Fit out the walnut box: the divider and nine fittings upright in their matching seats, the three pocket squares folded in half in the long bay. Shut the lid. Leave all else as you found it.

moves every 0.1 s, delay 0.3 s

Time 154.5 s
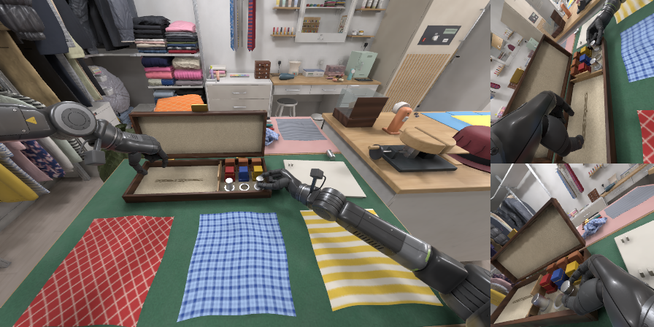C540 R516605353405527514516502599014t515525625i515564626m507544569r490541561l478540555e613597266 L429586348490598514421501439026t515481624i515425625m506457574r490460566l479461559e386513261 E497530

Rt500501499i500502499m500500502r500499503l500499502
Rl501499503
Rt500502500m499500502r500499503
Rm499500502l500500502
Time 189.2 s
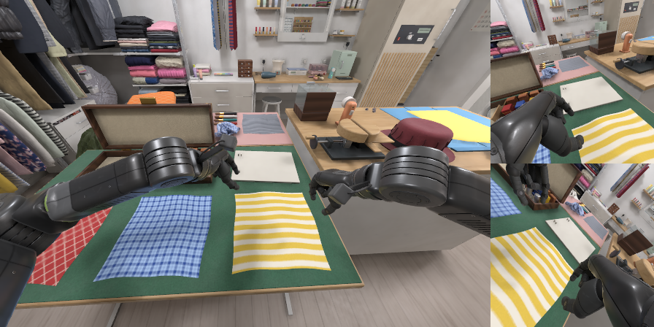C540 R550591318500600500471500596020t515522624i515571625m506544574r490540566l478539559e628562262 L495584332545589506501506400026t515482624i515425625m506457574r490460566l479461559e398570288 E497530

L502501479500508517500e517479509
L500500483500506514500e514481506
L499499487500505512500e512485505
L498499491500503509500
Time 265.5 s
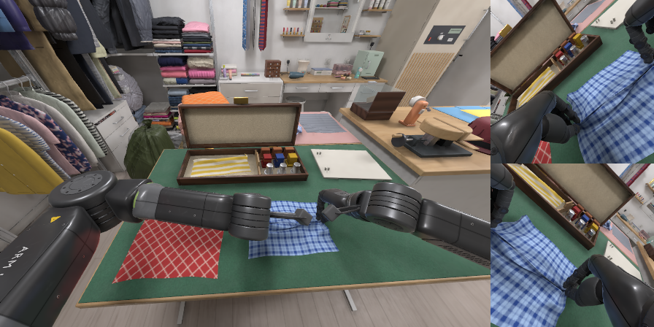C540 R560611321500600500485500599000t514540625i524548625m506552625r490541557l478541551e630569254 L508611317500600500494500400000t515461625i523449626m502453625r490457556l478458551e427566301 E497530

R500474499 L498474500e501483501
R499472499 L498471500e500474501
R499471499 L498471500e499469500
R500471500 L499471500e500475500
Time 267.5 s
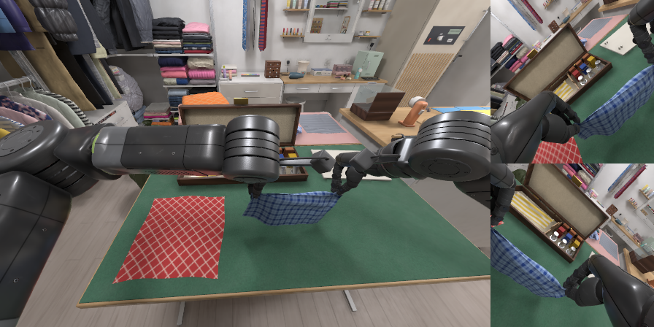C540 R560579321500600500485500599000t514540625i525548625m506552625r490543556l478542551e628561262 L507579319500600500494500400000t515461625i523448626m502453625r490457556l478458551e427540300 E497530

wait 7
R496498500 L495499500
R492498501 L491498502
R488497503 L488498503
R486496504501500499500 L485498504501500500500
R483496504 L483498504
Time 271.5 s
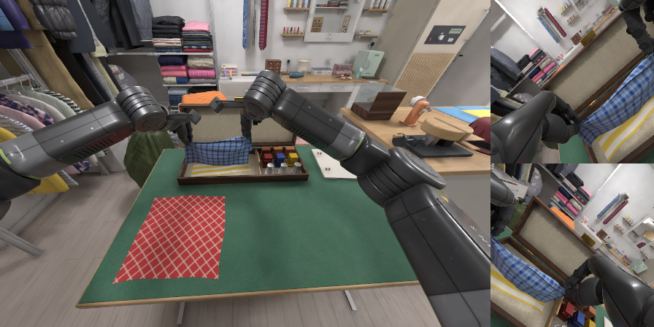C540 R502570376499597523485478596000t514540625i524548625m506552625r490543556l478542551e572556305 L451576374499597524493524403000t515461625i523448626m502453625r490457556l478458551e393550285 E497530

R500505523503500500500 L500505522503499500500
R500505520 L500505519
R500504517502500500500 L500504516502500500500
R500503513502500501500 L500503513
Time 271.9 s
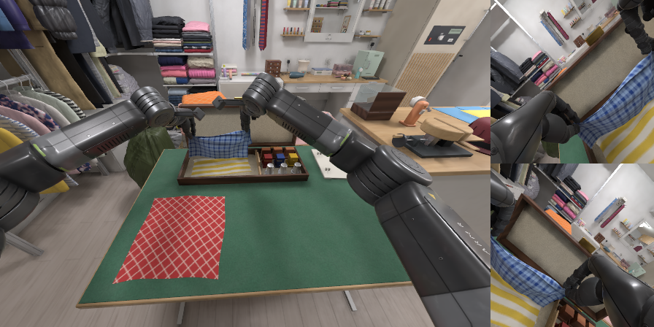C540 R502571388499596527485473595000t514540625i524548625m506552625r490543556l478542551e567555306 L450578387499596528493528404000t515461625i523448626m502453625r490457556l478458551e399552289 E497530

R501503511 L500502511
R501502508 L500501508501500500500
R500501505501500500500 L500501506
R500499502 L501500503501500500500
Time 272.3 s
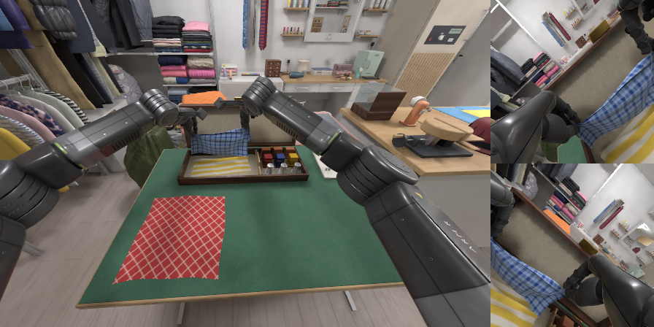C540 R502574396499596529485471594000t514540625i524548625m506552625r490543556l478542551e562556307 L450580394499595530493530405000t515461625i523448626m502453625r490457556l478458551e404553292 E497530

hold
L500498499501500500500
L500498498
R501499499
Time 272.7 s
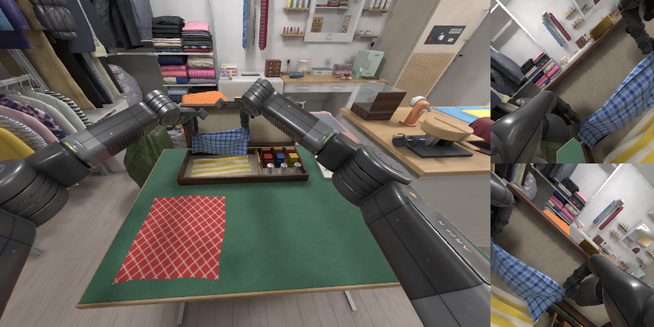C540 R501575399499595530485470594000t514540625i524548625m506552625r490543556l478542551e560556307 L450582397499595531493530405000t515461625i523448626m502453625r490457556l478458551e406554293 E497530

hold
hold
hold
R502499498 L502498499
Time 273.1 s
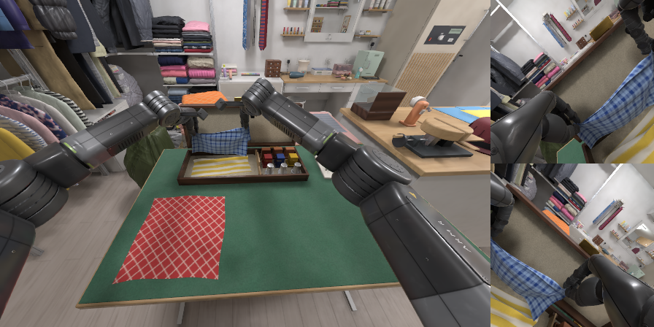C540 R501575399499595530485470594000t514540625i524548625m506552625r490543556l478542551e560556307 L450581397499595531493531405000t515461625i523448626m502453625r490457556l478458551e406554293 E497530

hold
L502498499
hold
hold
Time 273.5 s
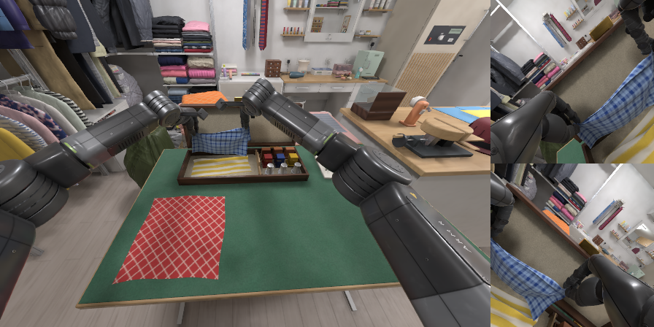C540 R502575399499595530485470594000t514540625i524548625m506552625r490543556l478542551e560556307 L450581398499595531493531405000t515461625i523448626m502453625r490457556l478458551e406554293 E497530

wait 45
L501499498
R501501499 L501501498
R501503500 L501504497
R500505502 L501507496
R499506502 L501509495e498502499
R499507502 L501510495
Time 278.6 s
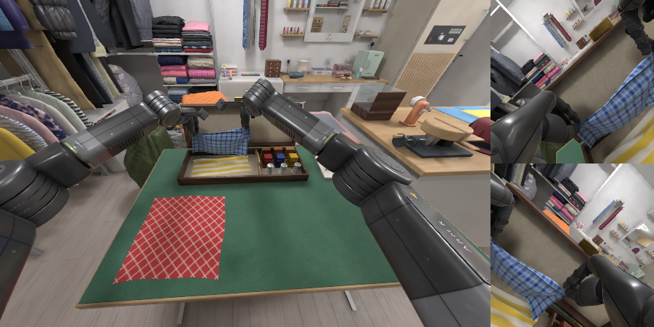C540 R502575399499595530485470594000t514540625i524548625m506552625r490543556l478542551e561556307 L450582397499595531493531405000t515461625i523448626m502453625r490457556l478458551e406554293 E497530

R500507501 L501509495
R501506498 L501507496
R501504495 L500504497
R502502491
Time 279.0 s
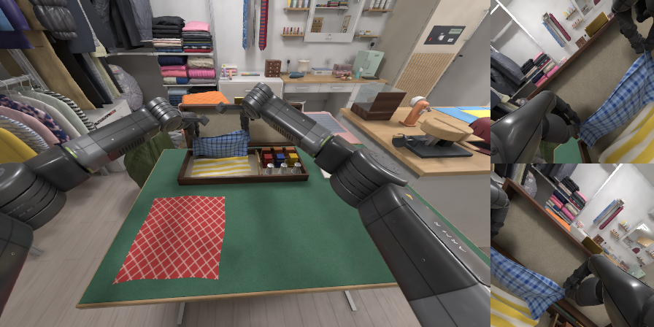C540 R501578401499595530485470594000t514540625i524548625m506552625r490543556l478542551e559558307 L451585396499595531493531405000t515461625i523448626m502453625r490457556l478458551e405555292 E497530

R502502488
R502502488 L501499499
R502502488
R502502488e509502499 L501499498
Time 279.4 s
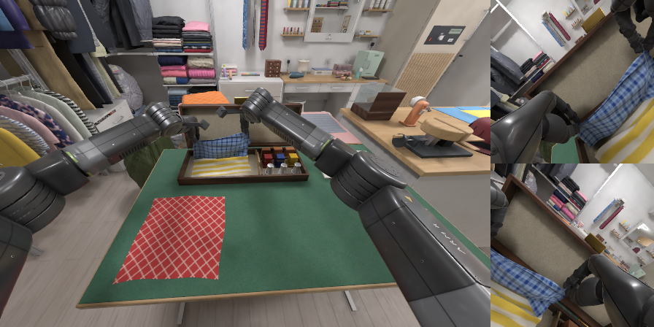C540 R501580399499595530485470594000t514540625i524548625m506552625r490543556l478542551e561559307 L451588395499595531493531405000t515461625i523448626m502453625r490457556l478458551e404557292 E497530

R502503489e509501499 L501499498
R501504489
R501505490 L501499499499500500500
R501507491499500500500
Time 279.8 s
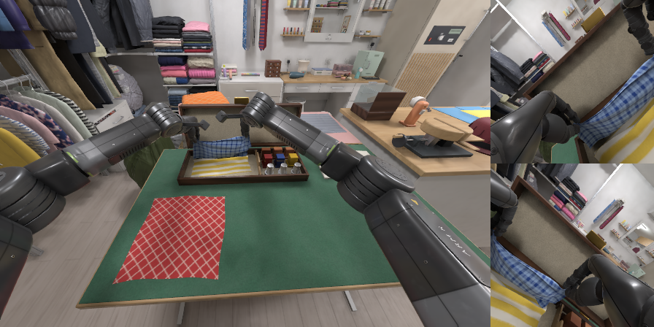C540 R502582395499595530485470594000t514540625i524548625m506552625r490543556l478542551e565561306 L451588395499595531493531405000t515461625i523448626m502453625r490457556l478458551e404557292 E497530

R500507491
R500507491499500500500
R501506492
R501504493 L500499498499500500500
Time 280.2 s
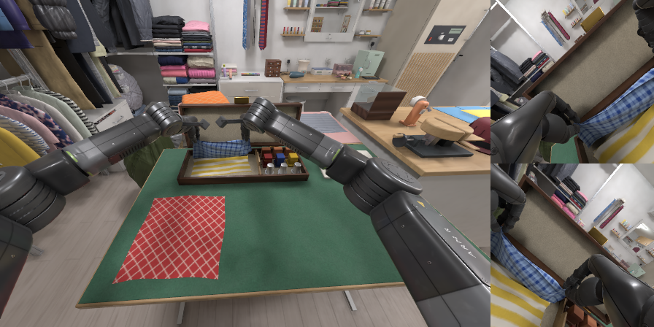C540 R502584391499595530485470594000t514540625i524548625m506552625r490543556l478542551e568562306 L451588395499595530493530405000t515461625i523448626m502453625r490457556l478458551e404557292 E497530

R501503494
R500501496
hold
hold
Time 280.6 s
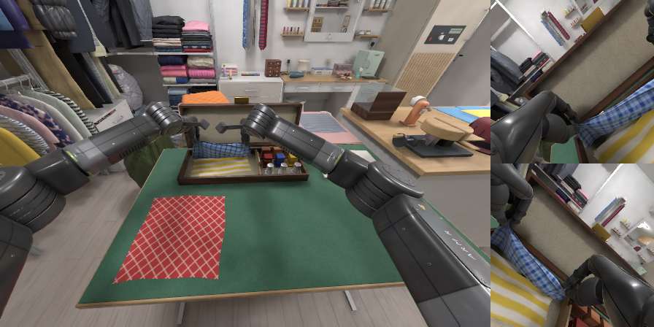C540 R502587388499596529485471594000t514540625i524548625m506552625r490543556l478542551e570565305 L451588395499595530493530405000t515461625i523448626m502453625r490457556l478458551e404557292 E497530

hold
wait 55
R500499501
R500500504
R500500507 L501499498
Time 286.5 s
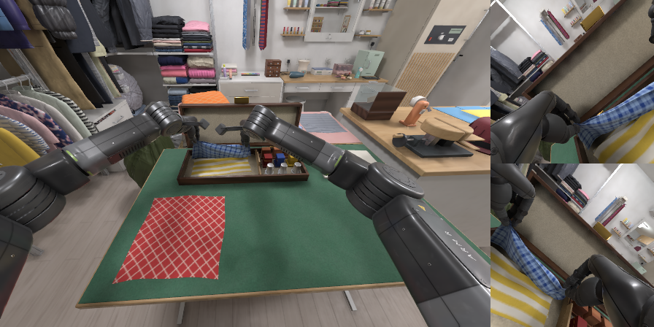C540 R502588387499596529485471595000t514540625i524548625m506552625r490543556l478542551e570565305 L451588395499596529493529405000t515461625i523448626m502453625r490457556l478458551e404557292 E497530

R500500508
R501500508 L501499497
R501501508
R500502507 L501499497
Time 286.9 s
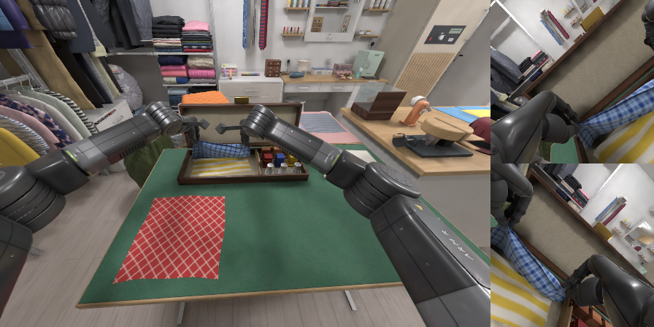C540 R502588389499596529485471595000t514540625i524548625m506552625r490543556l478542551e569565305 L451588394499596529493529405000t515461625i523448626m502453625r490457556l478458551e404557292 E497530

R500504505 L501500497
R501506502 L501501496
R501507500 L501501496
R501506500 L501500497
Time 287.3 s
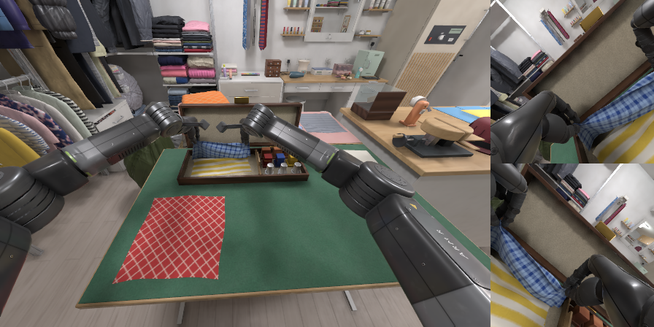C540 R502589393499596529485471595000t514540625i524548625m506552625r490543556l478542551e567565306 L451589394499596529493529405000t515461625i523448626m502453625r490457556l478458551e404557292 E497530

R502505500 L501500497
hold
hold
hold
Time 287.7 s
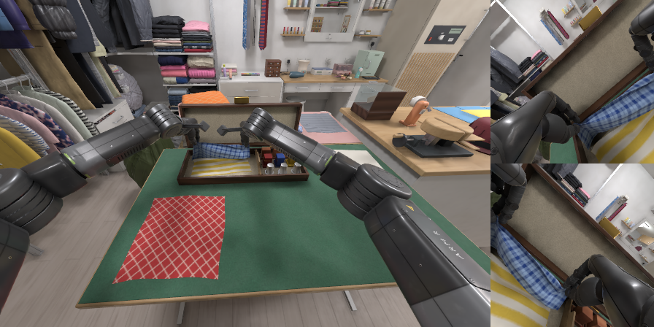C540 R502592394499596529485471595000t514540625i524548625m506552625r490543556l478542551e566566306 L451589393499596529493529405000t515461625i523448626m502453625r490457556l478458551e403557291 E497530

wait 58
R501500497499500500500 L501500497
R501501495 L501502495499500500500
R501503494498500500500 L501505493498500500500
R501504493497500500500 L501506491497500500500
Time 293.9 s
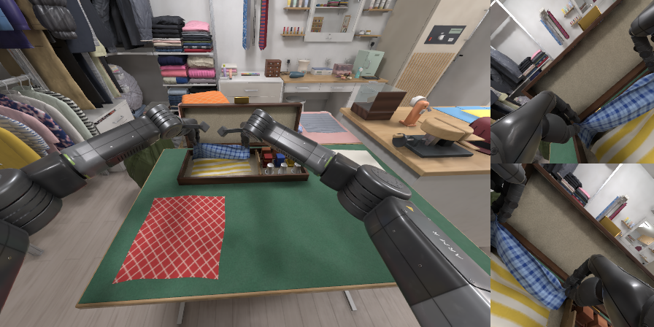C540 R502593394499596529485471595000t514540625i524548625m506552625r490543556l478542551e566567305 L451590393499596529493529405000t515461625i523448626m502453625r490457556l478458551e403557291 E497530

R501505492497500500500 L501508490497500500500
R502506491497500500500 L501509489497500500500
R502507491496500500500 L501510488496500500500
R501507491496500500500 L501509488496500500500
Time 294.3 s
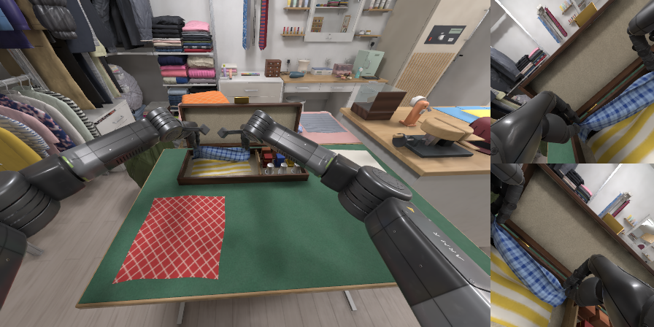C540 R502595391499597526485474595000t514540625i524548625m506552625r490543556l478542551e567567305 L451592390499596526493526404000t515461625i523448626m502453625r490457556l478458551e402558291 E497530

R501508491497500500500 L501510489496500500500
R501509490497500500500 L501510489496500500500
R502509490496500500500e502500499 L501510489497500500500e497501499
R502508491496500500500 L501510489497500500500
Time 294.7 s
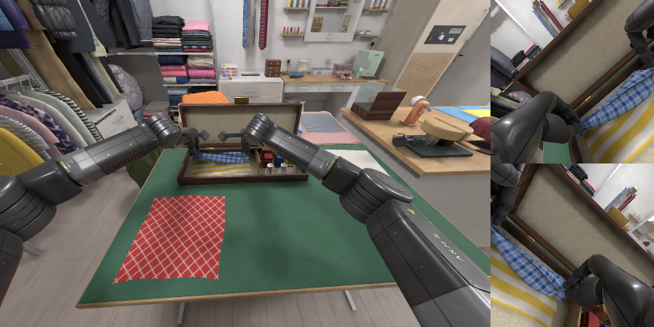C540 R502598388499598521485479597000t514540625i524548625m506552625r490543556l478542551e568569305 L451597385499598521493521403000t515461625i523448626m502453625r490457556l478458551e400559289 E497530

R502507492497500500500 L502509489496500500500
R501509491496500500500 L501510488496500500500
R501508491496500500500 L501510489497500500500
R501507491497500499500 L501509489497500500500
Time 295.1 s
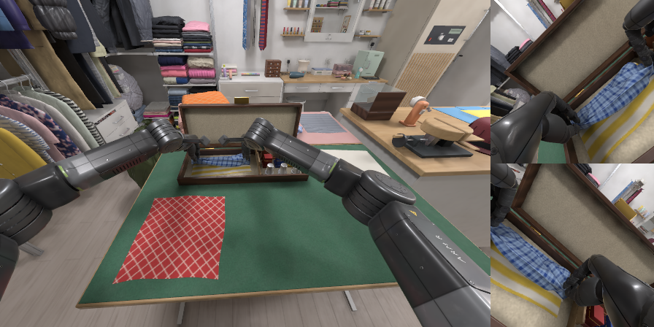C540 R503603384499599516485484598000t514540625i524548625m506552625r490543556l478542551e570570305 L451602381499599517493516402000t515461625i523448626m502453625r490457556l478458551e398560288 E497530

R501506492497500499500 L501508490497500500500
R501506493 L501507492497500500500
R501504495498500500500 L501505494
R501503496 L501503495499500500500
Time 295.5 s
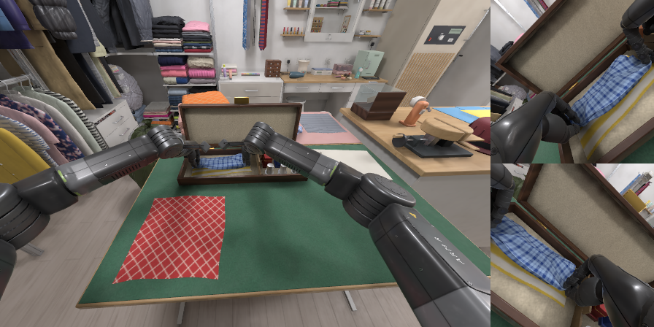C540 R503606381500599511485489598000t514540625i524548625m506552625r490543556l478542551e570571304 L452606376499599512494512401000t515461625i523448626m502453625r490457556l478458551e397562287 E497530

hold
hold
hold
R501499499
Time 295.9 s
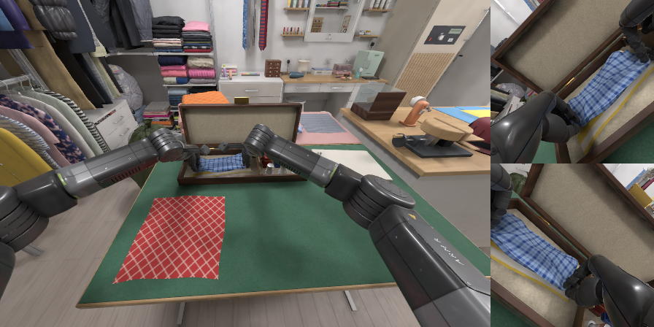C540 R503608379500600509485492598000t514540625i524548625m506552625r490543556l478542551e571572304 L452609374499600509494509401000t515461625i523448626m502453625r490457556l478458551e396563287 E497530

hold
R500497500 L501497500
R500495501 L501494501
R500492502501500501500 L500491502501500500500
R500490503502500501500 L499489503502500500500
R499487504502500500500 L499488504502500500500
R499486504502500500500 L499487505502500500500
